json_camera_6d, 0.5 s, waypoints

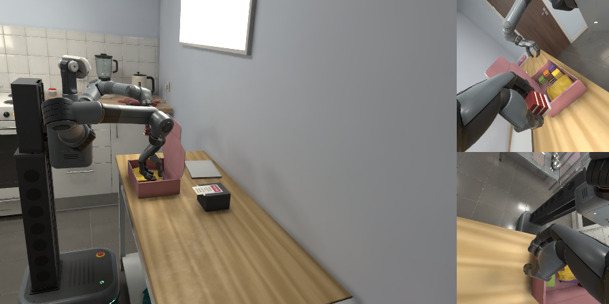R -298 94 1313, 29 88 37, -96 24 17, 26, tips 17 25 123, 25 68 124, 6 68 124, -15 69 121. L -414 -111 1713, 13 97 18, -40 -12 91, 38, tips 17 -18 123, 26 -72 124, 6 -73 124, -13 -41 61. Base. Camera 1478, 9 -94 -32
{"right": {"position": [-0.298, 0.094, 1.313], "rotation": [-0.060, 0.404, -0.913, -0.957, 0.238, 0.168], "gripper": 0.026, "thumb": [0.017, 0.025, 0.123], "index": [0.025, 0.068, 0.124], "middle": [0.006, 0.068, 0.124], "ring": [-0.015, 0.069, 0.121]}, "left": {"position": [-0.414, -0.111, 1.713], "rotation": [-0.907, 0.191, -0.375, -0.401, -0.120, 0.908], "gripper": 0.038, "thumb": [0.017, -0.018, 0.123], "index": [0.026, -0.072, 0.124], "middle": [0.006, -0.073, 0.124], "ring": [-0.013, -0.041, 0.061]}, "base": [0.000, 0.000, 0.000]}

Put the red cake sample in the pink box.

{"right": {"position": [-0.298, 0.093, 1.313], "rotation": [-0.060, 0.404, -0.913, -0.957, 0.238, 0.168], "gripper": 0.026, "thumb": [0.017, 0.025, 0.123], "index": [0.026, 0.068, 0.124], "middle": [0.006, 0.068, 0.124], "ring": [-0.015, 0.069, 0.121]}, "left": {"position": [-0.365, -0.033, 1.581], "rotation": [-0.902, 0.237, -0.362, -0.397, -0.122, 0.910], "gripper": 0.023, "thumb": [0.017, -0.022, 0.123], "index": [0.026, -0.071, 0.124], "middle": [0.006, -0.070, 0.123], "ring": [-0.013, -0.041, 0.061]}, "base": [0.000, 0.000, 0.000]}
